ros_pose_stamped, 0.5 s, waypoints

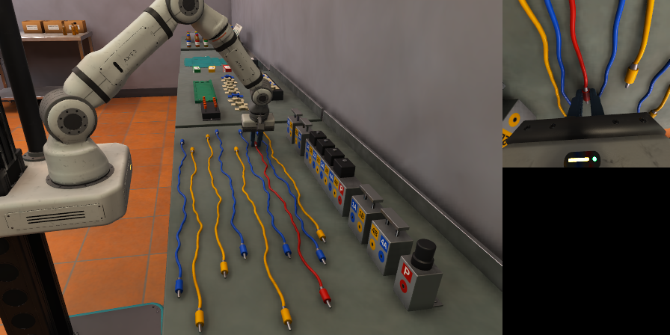R 602 283 867, 1 34 -94, -100 6 1, 13. Base. Camera 303 -938 1377, 20 88 -44, 98 -22 1
pose: {position: {x: 0.6016, y: 0.2826, z: 0.8671}, orientation: {x: -0.675, y: 0.717, z: 0.121, w: 0.123}}
gripper: {position: 0.0130}
base: {forward: 0.0000, left: 0.0000, turn_left: 0.000}

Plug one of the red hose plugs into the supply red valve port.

pose: {position: {x: 0.5994, y: 0.2367, z: 0.9997}, orientation: {x: -0.454, y: 0.875, z: 0.078, w: 0.148}}
gripper: {position: 0.0000}
